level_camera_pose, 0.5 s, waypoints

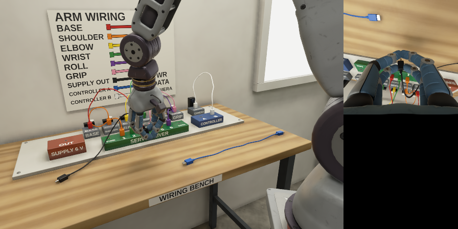R -78 274 623, -2 97 24, -81 12 -57, 0, tips 18 -4 145, 18 6 145, -18 12 146, -18 -13 146. Camera 376, -1 34 94, 100 4 0
R480568406498597524419512443000t500500500i500500500m500500500r500500500

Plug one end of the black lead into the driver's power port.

R454571419487594530411502455000t500526482i500463472m500459472r500540473
